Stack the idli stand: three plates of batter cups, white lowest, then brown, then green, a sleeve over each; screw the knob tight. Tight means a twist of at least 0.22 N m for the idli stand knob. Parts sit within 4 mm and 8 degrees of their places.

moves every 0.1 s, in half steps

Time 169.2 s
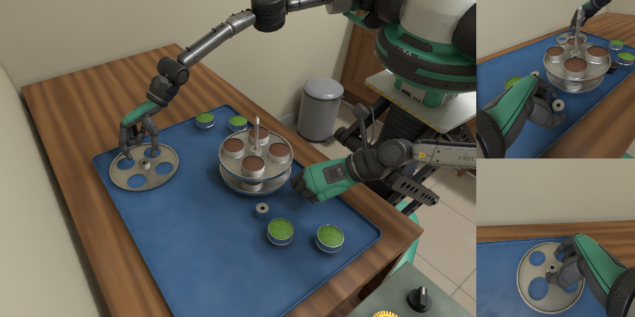C544 R437634393506587451401500488027t515518624i515576626m506544574r490540566l479539559e521577476 L538639370486587548596500529022t515479624i515428625m507457574r490460565l479460559e635565313

L501506501t500495499i500505499r499500500
Lt499501501i499499501m500500501r500500501
Lt500498500i500503500m501500500r500500499
Lt500501501i500499501m500500501r500500501
Lt500494500i500506500
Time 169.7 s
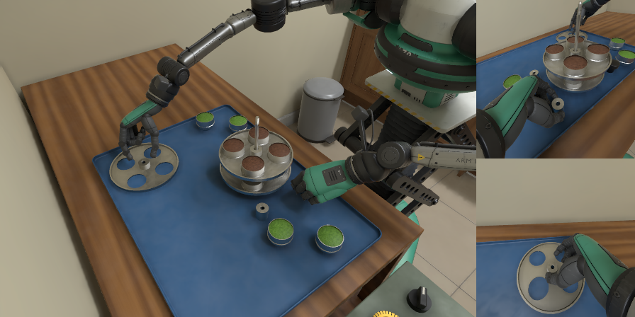C544 R437634393506587451401500488027t515518624i515576626m506544574r490540566l479539559e521577476 L538640370486587548596500529017t515476624i515431625m506457574r490460566l478461559e635566313

Lt500490500i501510500r500500501
Lt500495499i500505499m500500499r500500499
Lt501490497i501510497m500500497r500500497l501499498
Lt501484494i502516494
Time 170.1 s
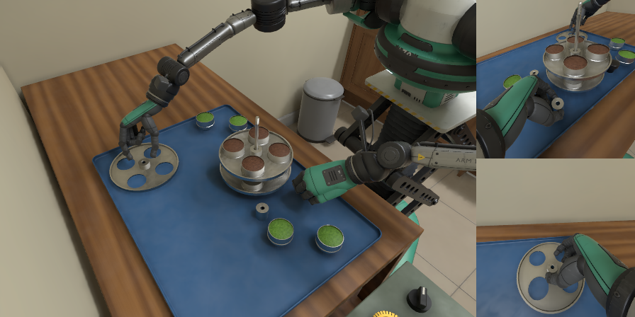C544 R437634393506587451401500488027t515518624i515576626m506544574r490540566l479539559e521577476 L538640370486587548596500529010t515472624i515435625m506457573r490460565l479461558e635566313

Lm500500497r500500497l501499497
L500496500t501484495i502516495m500500497r500500497
L497482500m500500497r500500497l500500498
L494460500m500500497r500500497l500500498
